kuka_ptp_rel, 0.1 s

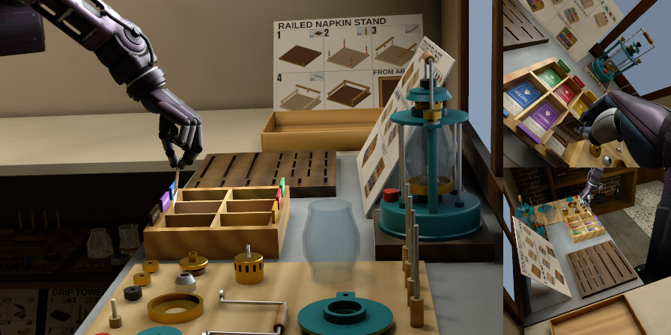R joints 64 127 -109 122 40 -30 64, 164 -522 962, -14 -1 -99, 79 -60 -11, 0, tips 13 33 104, 21 44 105, 6 45 105, -8 35 48, -18 35 44. Torso joints 753. Base. Camera -390 -1686 1263, 49 84 -24, 85 -52 -6

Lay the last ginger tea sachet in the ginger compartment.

PTP_REL {A1 0.97, A2 0.04, A3 -1.74, A4 -0.86, A5 -1.05, A6 0.89, A7 0.10}
GRIP(0.3)
SET_thumb({thumb_x 1.1, thumb_y 0.5, thumb_z 0.9})
